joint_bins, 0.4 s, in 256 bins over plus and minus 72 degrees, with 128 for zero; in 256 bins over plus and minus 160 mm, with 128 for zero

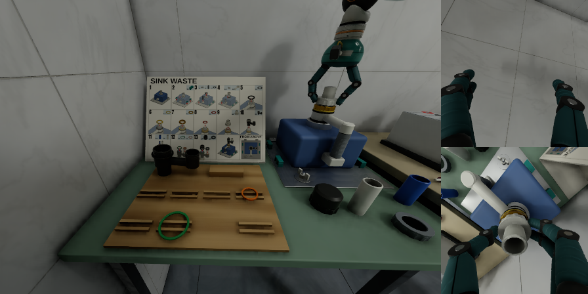R joints 61 95 -47 81 99 -86 -15, 455 -551 196, -1 1 -100, 95 32 0, 46, tips 0 -33 145, 12 30 146, -12 31 146. L joints 164 -17 43 58 98 104 -166, 358 34 901, 91 40 -10, -1 -22 -97, 126, tips 0 75 145, 12 -74 147, -12 -74 147. Torso joints 447. Base. Head -27 29. Camera 186 -41 281, 78 -40 -48, -46 -89 0

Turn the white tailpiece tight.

127 128 129 129 127 128 209 63 128 128 128 128 128 128 128 128 128 128 128 128 128 128 128 128 255 128 128 128 128 128 128 128 128 128 128 128 128 128 128 128
